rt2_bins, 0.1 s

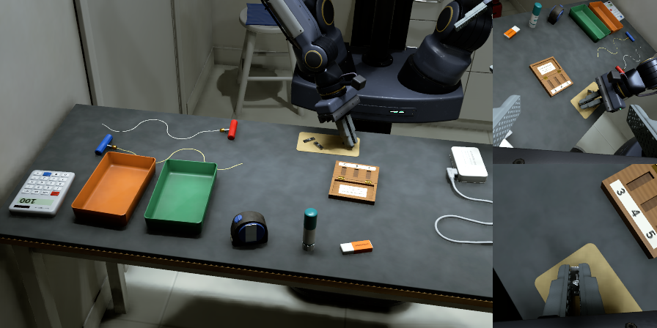R 382 -59 20, 23 41 -88, 87 -49 0, 8. L 398 176 302, 33 -75 -57, -70 -60 38, 110. Camera 1650 -92 914, -78 -14 -61, -17 99 0

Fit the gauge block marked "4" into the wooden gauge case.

0 129 128 132 128 128 128 255 128 128 128 128 128 128 0
